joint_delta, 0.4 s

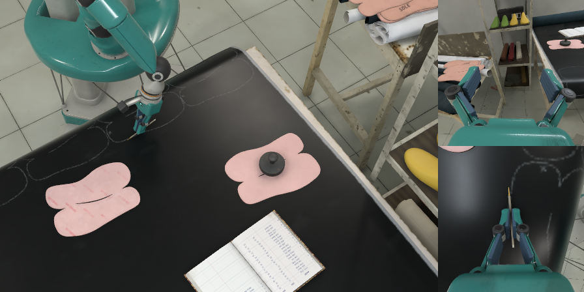R joints 34 6 134 121 -47 141, 240 -461 771, -23 -30 -92, -79 61 0, 3. L joints 21 5 136 104 58 14, 489 184 989, 76 -65 -7, -65 -74 -17, 96. Torso joints 398. Camera 679 -1380 2357, -10 49 -86, 98 22 1

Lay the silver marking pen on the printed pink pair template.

R478450477561447430497
